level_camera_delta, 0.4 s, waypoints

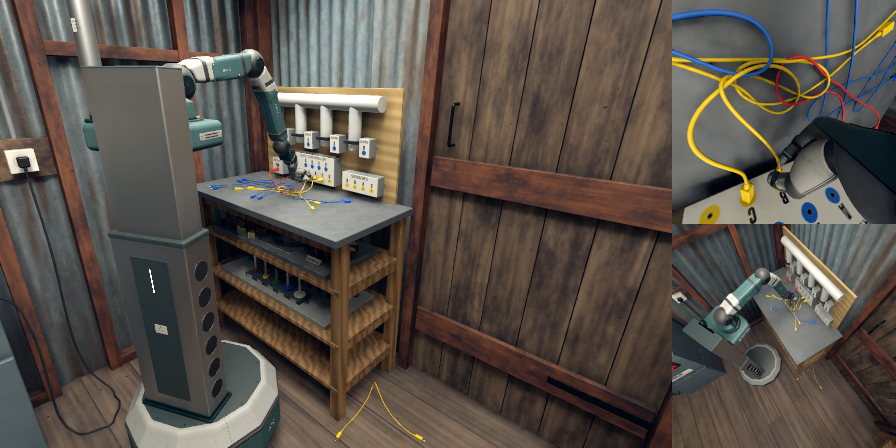R -123 416 1709, 84 42 36, -55 67 49, 4, tips 16 33 124, 16 61 126, 7 44 67. Base. Camera 1325, 0 35 93, 100 -1 0

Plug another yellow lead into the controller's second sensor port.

R500501501500500500496t499506501i500493500m500500507 B500500500
